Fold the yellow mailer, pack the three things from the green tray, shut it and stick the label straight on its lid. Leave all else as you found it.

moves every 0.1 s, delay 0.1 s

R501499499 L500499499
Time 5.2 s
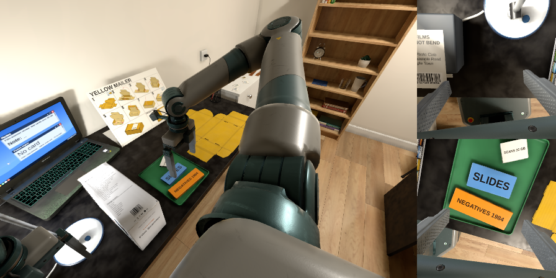C541 R478633364500600500543500590128e552530384 L416636269500600500543500590128e374588198 E436541

E508500
E529500
E560499
E594499
E624498
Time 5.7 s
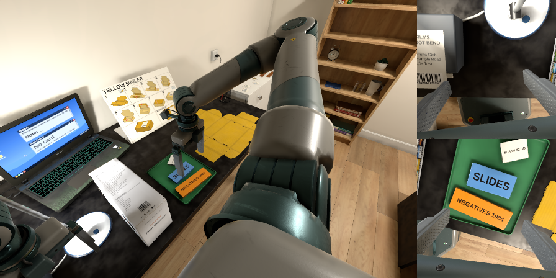C541 R490633366500600500551500586128e566530379 L420636277500600500551500586128e372588210 E441541

E646498
E658498
E659498
E649498
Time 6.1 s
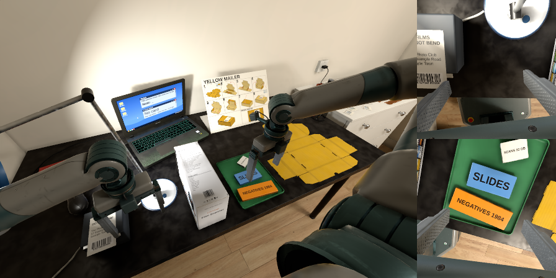C541 R564634352500600500588500547128e636530324 L458636314500600500588500547128e382588281 E473540

E628498
E599499
E563499
hold
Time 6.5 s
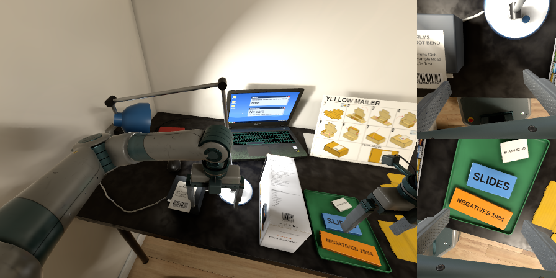C540 R621634300500600500600500492128e666530237 L511636325500600500600500492128e430588338 E505540

hold
hold
hold
hold
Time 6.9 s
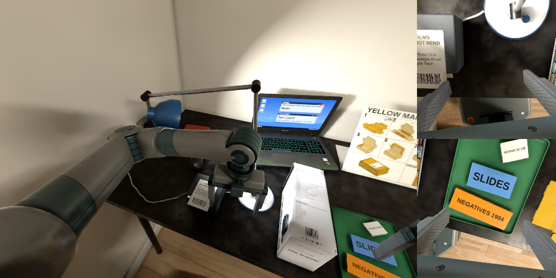C540 R629634286500600500598500481128e666530218 L522637323500600500598500480128e443588346 E512540

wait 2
B494499500
B482496500
B467491500
R499497495 B454488499
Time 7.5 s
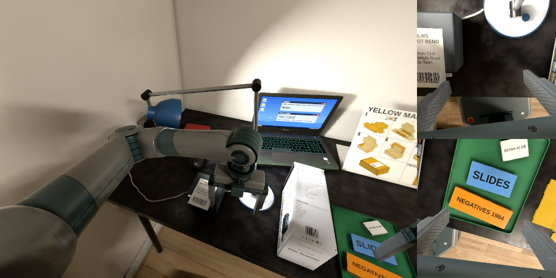C540 R629634285500600499598500480128e666530216 L522637322500600499598500480128e443588344 E512540

B444486499
B440485499
L498500500 B441485499
B446486499
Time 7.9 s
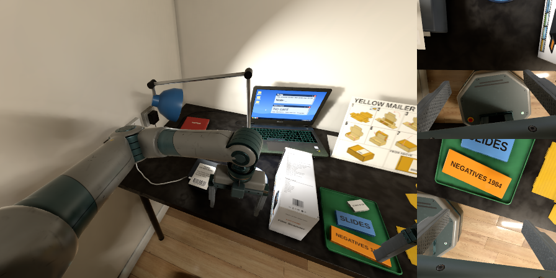C540 R629634286500600500598500481128e666531218 L522636323500600500598500480128e443588346 E512540

B455489499
B468492500
B483496499
B495497499
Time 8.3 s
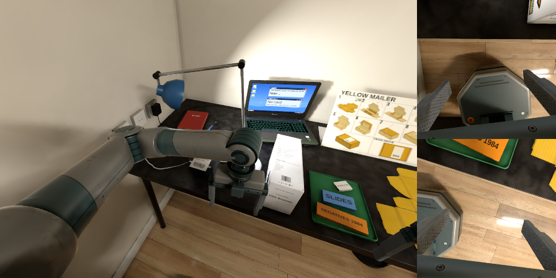C540 R629634287500600500598500481128e666530220 L522636324500600500598500480128e443589347 E512540

B501494499
B501488499
B500481498
B500474496
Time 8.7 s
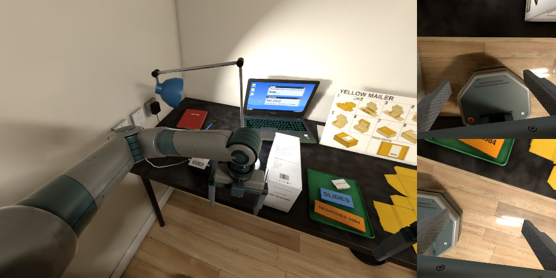C540 R629634285500600499598500480128e668530217 L522637323500600499598500481128e445588345 E512540

B500467495
B500462495
B500457495
B500451494
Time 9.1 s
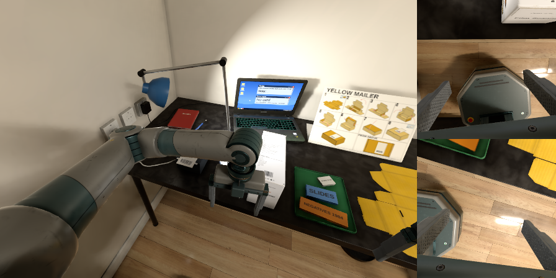C540 R629634286500600500598500480128e667531218 L522637323500600500598500480128e443589346 E512540

B500446492
B500442492
B500439491
B500435491
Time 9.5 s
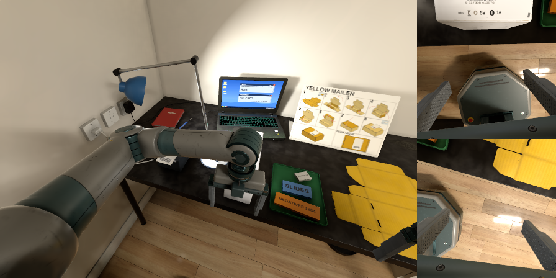C540 R629634286500600500598500480128e670531217 L522637323500600500598500480128e447589346 E512540

B500432490
B500429490
B500427490
B501426490
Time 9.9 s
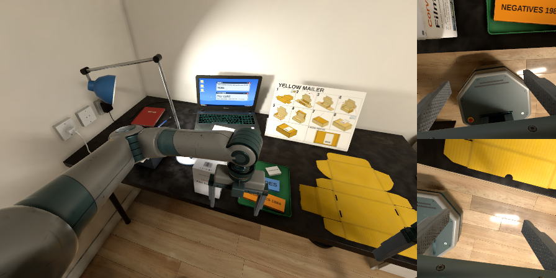C540 R629634286500600500598500480128e667531218 L522637323500600500598500480128e443589346 E512540

B501426490
B500426490
B500426490
B500427490
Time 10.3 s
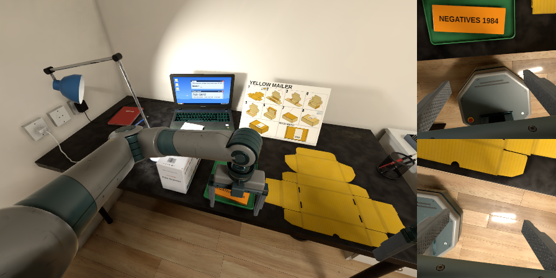C540 R629634286500600500598500480128e670530217 L522637323500600500598500480128e447588345 E512540

B500429490
B500431490
B500433491
B500437491
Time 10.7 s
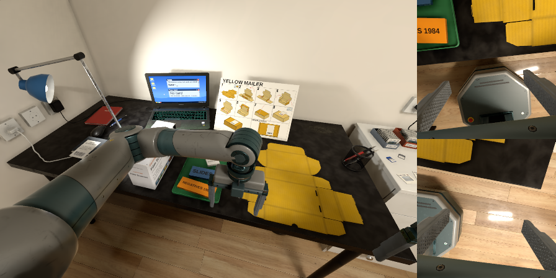C540 R628634286500600500598500480128e666530219 L522637323500600500598500480128e442589346 E512540

B500441492
B500445492
B500450493
B500455494
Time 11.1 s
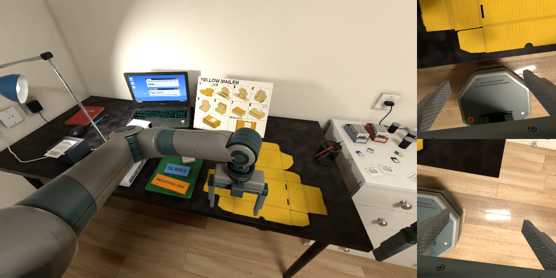C540 R628634286500600500598500481128e668530218 L522637323500600500598500480128e445589346 E512540

B500461495
B500466495
B501472496
B501478497
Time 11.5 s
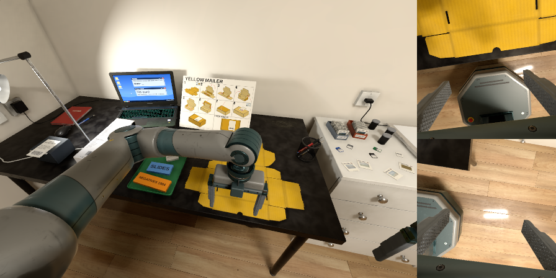C540 R628634286500600500598500481128e667530218 L522637323500600500598500480128e444589346 E512540

B500485498
B500492499
hold
hold
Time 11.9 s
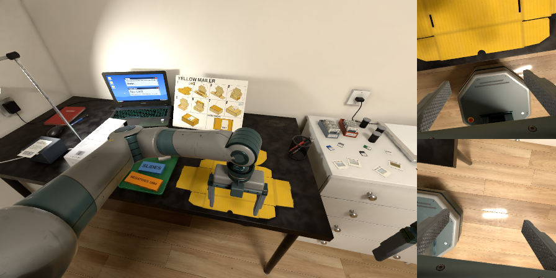C540 R628634286500600500598500481128e666530219 L521637323500600500598500480128e442589346 E512540

hold
hold
hold
hold
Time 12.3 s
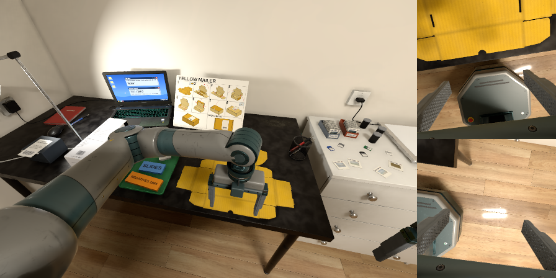C540 R629634286500600500598500481128e667530218 L522637323500600500598500480128e443589346 E512540

R499499501501500500500
R500499505503500500500
R502499509505500500500
R504499515507500500500e501504497
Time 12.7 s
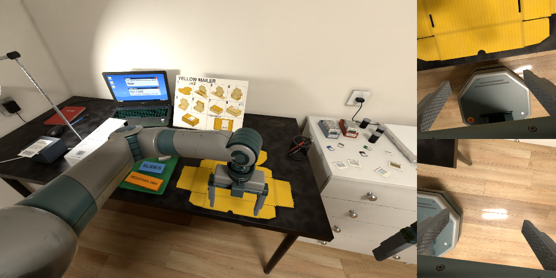C540 R629634286500600501598500481128e667531218 L522637323500600500598500480128e443588346 E512540

R506499520510500500500e500504497
R507498526513500499500e501506494
R508497532516499499500e502510491
R509495536518499500500e502514489
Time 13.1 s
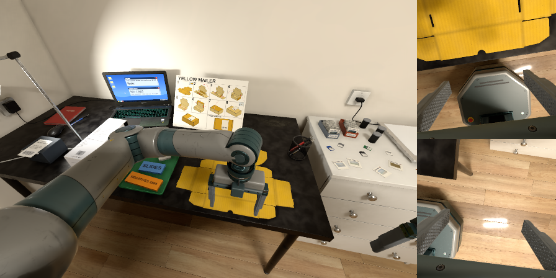C540 R631634293500599511598503481128e667533216 L522637323500600500598500480128e443588346 E512540

R510493542520498500500e503517488
R511490546523498500500e502520488
R510487550525497499500e503522486
R510483553527496499500e503525485
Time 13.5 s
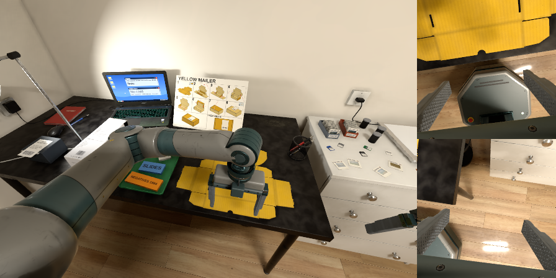C540 R634632306499595532598507484128e668538212 L522637323500600500598500480128e443589346 E512540

R508478555529494499500e502528488
R505473556530493498500
R502468556532491497500
R499464555532490497500
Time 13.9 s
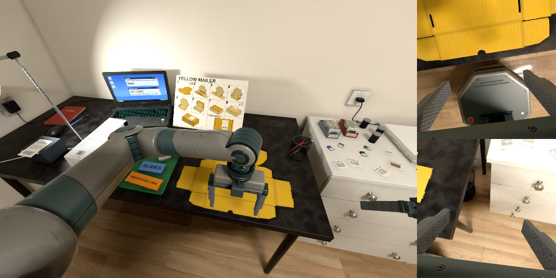C540 R636626323497581558599510492128e668547208 L522637323500600500598500480128e443589346 E512540

R494461553533488496500
R489458550533486494500
R485457546533484492500e500543500
R480456542532482489500e499543506
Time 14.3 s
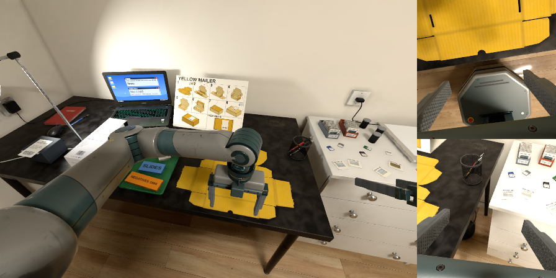C540 R635616338491561579600507506128e669554207 L522637323500600500598500480128e443589346 E512540

R475456538531481487500e499540509
R470457534530480484500e498541514
R466459530530480481500e498537517
R463462527529480478500
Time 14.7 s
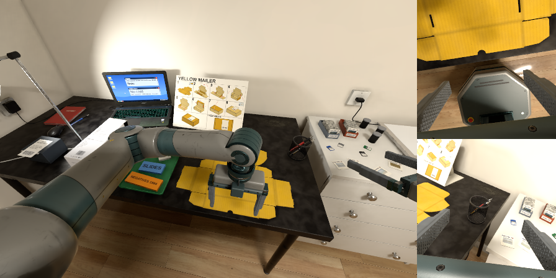C540 R628602352478531593595487527128e668569210 L522637323500600500598500480128e443589346 E512540

R458464524529480476500
R454466522529480474500
R449468519529479473500
R446471516530479471500
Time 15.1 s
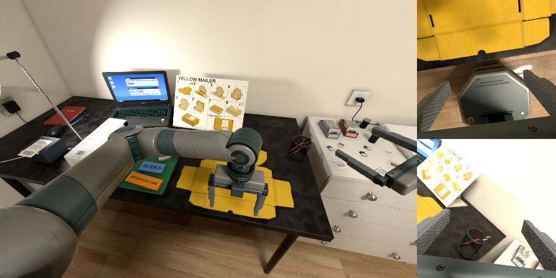C540 R615591360463509592581454537128e667578218 L522637323500600500598500480128e443589346 E512540

R441473513530479470500
R438477510530479469500
R434479507531478469500
R433484504531478468500
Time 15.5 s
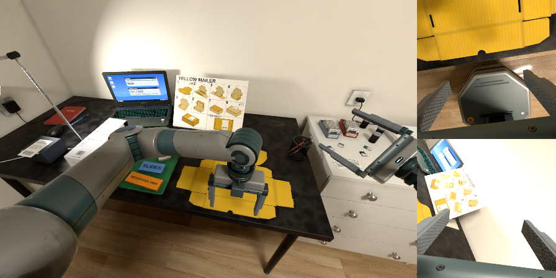C540 R600584363446497584557425533128e666582227 L522637323500600500598500480128e443589346 E512540

R431488500531477468500
R432492497531477467500e491499550
R433497495531477467500e491492551
R436502493530477467500
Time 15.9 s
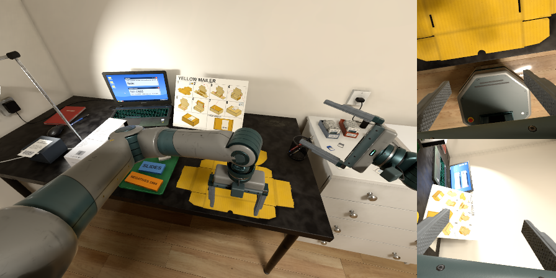C540 R577580364424493564517402510128e663584245 L522637323500600500598500480128e443589346 E512540

R440507492530477467500
R445511490529476467500e488483549
R451515490529476467500e488479546
R457518490528476467500e487474546
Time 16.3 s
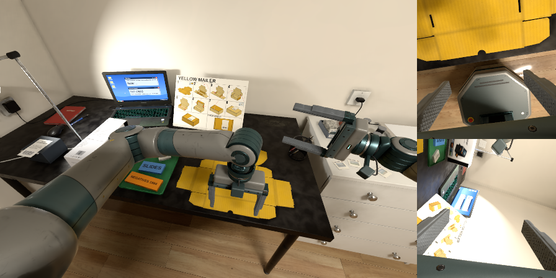C540 R559582362410505543484404477128e659580259 L522636323500600500598500480128e443588346 E512540

R464521491527477467500e486473543
R471522492526477468500e486471540
R479523494524478468500e485469538
R486524496522478469500e484467537
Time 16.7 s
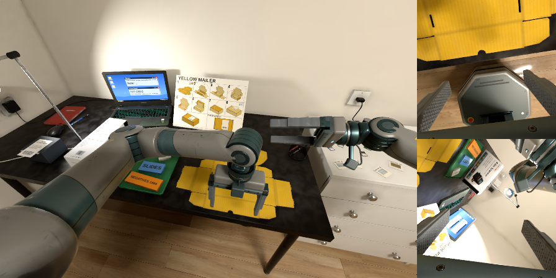C540 R548589359407526525464425445128e655571271 L522637323500600500598500480128e443589346 E512540

R493523498521479470500e485467532
R499522500519479471500e484466531
R504520501518481472500e484466528
R509518503516482472500e484467525
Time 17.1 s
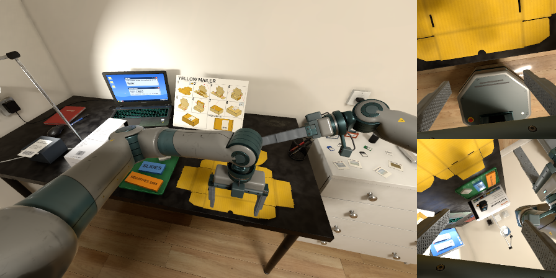C540 R546596358414550513460452422128e651561280 L522637323500600500598500480128e443589346 E512540

R512515505515483474500e486468520
R515512506513484475500e485470520
R517509507512486477500e486471517
R518506507510487479500e486473516
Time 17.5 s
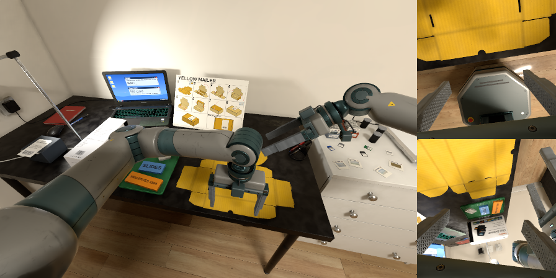C540 R550601360429570508466476409128e647551286 L522636323500600500598500480128e443588346 E512540

R518505507509489481500e488474512
R517503506508490483500
R516501506507491485500
R514500505505493487500
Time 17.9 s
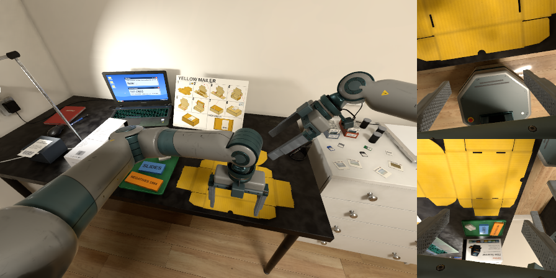C540 R556603362443582508474492404128e644544288 L522637323500600500598500480128e443589346 E512540

R512499504504494489500
R509499503503496491500
R506499502
R503499501501499496500
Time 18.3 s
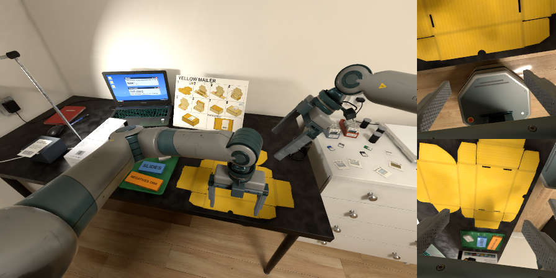C540 R559603364451587509480498402128e643541289 L522636323500600500598500480128e443588345 E512540

hold
hold
R499499499
hold
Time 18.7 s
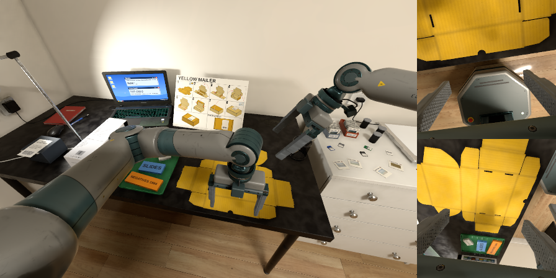C540 R560603364454588509481500402128e642540290 L522636323500600500598500480128e443588346 E512540

hold
hold
hold
R498498499
R498498498
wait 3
L498498505501500499500e494493502
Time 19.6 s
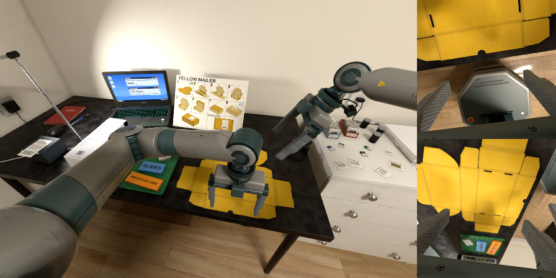C540 R560603364454588509480500402128e642540290 L522636323500600500598500480128e443588346 E512540

L494491534508498495500e475463509
L488482569516497491500e455449510
L481468601525496487500e438444507
L474456617529497485500e430455499
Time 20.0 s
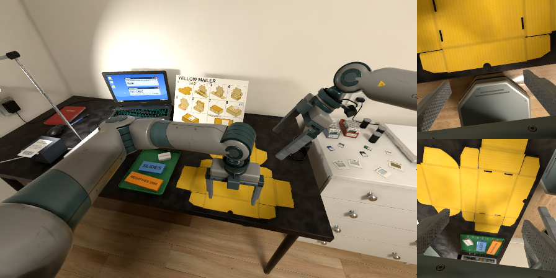C540 R560603364454588509480500402128e642540290 L520634334504599509598497482128e438581347 E512540

L468440624534500485500e427466492
L462427624537502486500e427473486
L457412620540505488500
L452401613542507490500
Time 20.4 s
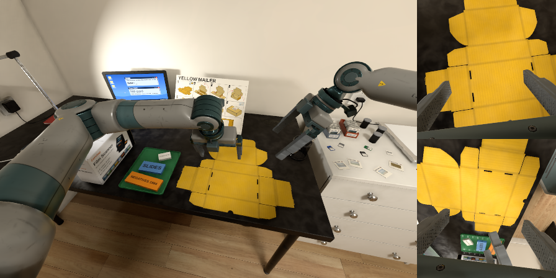C540 R560603364454588509480500402128e642540290 L509614375521586546597488479128e411566344 E512540

R499499499 L449389601545510493500
L447382589547512496500e433475469
L447375572548514500500e435475466
L449373557549516504500e440479464
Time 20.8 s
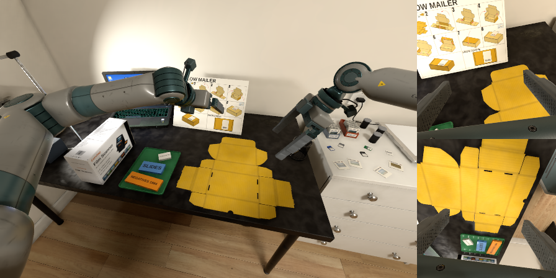C540 R560603364454588509480500402128e643540290 L494580405532556576593496463128e391558335 E512540

L453374538549517509500e445482463
L458379523549518513500e451484463
L466387506549518517500e456486464
L474396492549519520500e463487466
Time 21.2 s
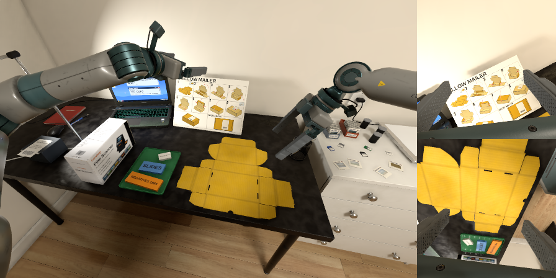C540 R560603364454588509480500402128e643540290 L480543415544518588583529452128e375552324 E512540

L484409479549519524500e467489468
L493423469548519527500e470487469
L503440460547519530500e476481472
L510455455545519532500
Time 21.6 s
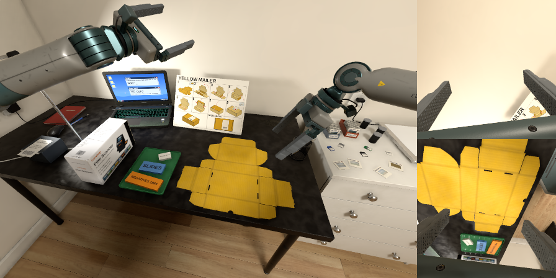C540 R560603364454588509480500402128e643540290 L477518408561490579560571463128e365547314 E512540

L516472453542519533500
L520486454538518532500
L523499455535518532500
L526512455534519533500
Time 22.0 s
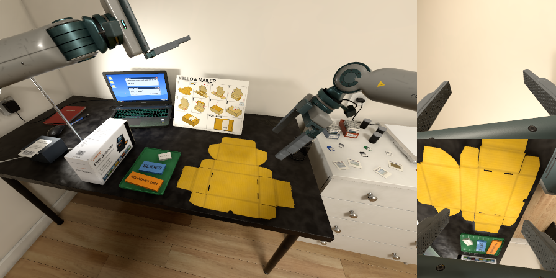C540 R560603364454588509480500402128e643540290 L482511395579485560524597491128e361538307 E512540

L528524454534520535500e504454487
L529539452535522538500e509454491
L529553452536524542500e514455496
L526566454535526544500e520455501
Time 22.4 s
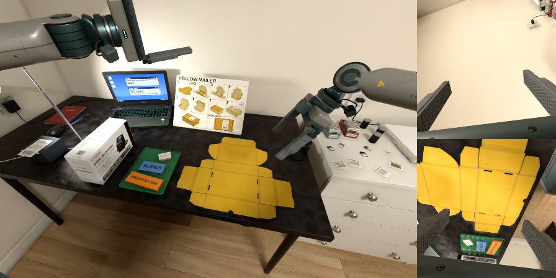C540 R560603364454588509480500402128e643540290 L490518383591498541493597522128e361527303 E512540

L523576456535528546500e526457507
L516584459533530546500e529466514
L510590463532532547500e530477521
L501593467530534547500e532488528
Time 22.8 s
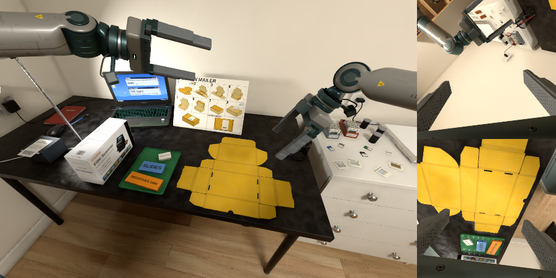C540 R560603364454588509480500402128e642540290 L498541370593532518464571561128e367514304 E512540

L494594473528536548500e537490533
L486592478526537548500e543490536
L484587481523537547460e550486536
L492580475518532540460e551490536
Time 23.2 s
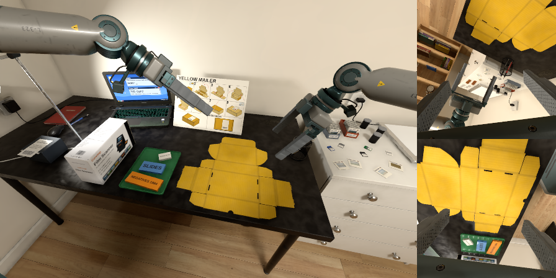C540 R560603364454588509480500402128e643540290 L496574360565576501470525592108e380510315 E512540

L504573468512526532460
L514568460508521526460e558493534
R496502501500500500460 L519565457506519523460e563496535
R481513509501499500460 L521564455506518522460e572495534
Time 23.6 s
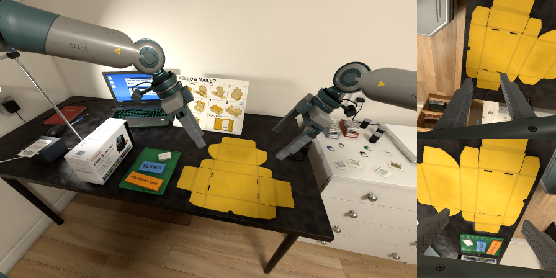C540 R560603364454588509480500402114e642540290 L498596350537593497491507599027e396506325 E512540

R464528518501499500465e474512530 L521563455506517522472
R448544526e461519542 L521564456506517522500e592497531
R441553529e454525546 L519562458505517521500e591511531
R446556527e455529542 L517556463505515519500e584519527
